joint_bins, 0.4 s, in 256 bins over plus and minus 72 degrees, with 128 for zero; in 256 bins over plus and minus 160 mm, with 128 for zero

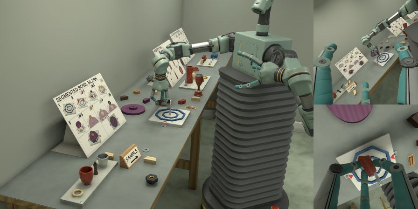R joints 81 20 -85 79 -142 124 16, 547 -128 96, -9 -14 -99, -100 3 8, 24, tips 0 -19 145, 23 13 146, -14 4 144. L joints 8 53 44 117 -78 98 -153, 348 335 394, 40 -91 -7, -92 -39 -5, 142, tips 0 82 147, 71 -41 147, -71 -41 147. Torso joints 361. Base. Camera 1177 1500 778, -32 -87 -37, -94 34 1

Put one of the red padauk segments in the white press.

125 114 126 117 129 124 143 16 128 128 128 128 128 128 129 129 128 128 128 128 128 128 128 128 255 128 128 128 128 128 128 128 128 128 128 128 128 128
